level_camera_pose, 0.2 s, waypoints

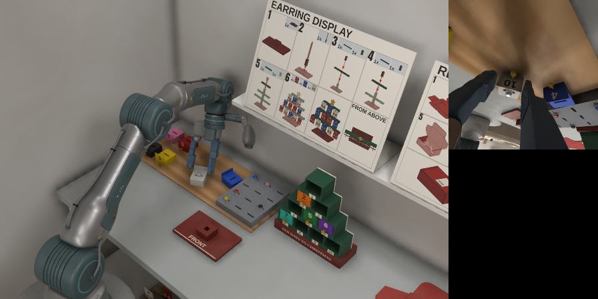R -49 1241 1466, -12 89 -45, 97 1 -25, 49. Base. Camera 1277, 0 62 78, 100 0 0
R488810616488589455597501475049 B500500500

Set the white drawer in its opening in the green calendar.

R487813616488589455597501476049 B500501500
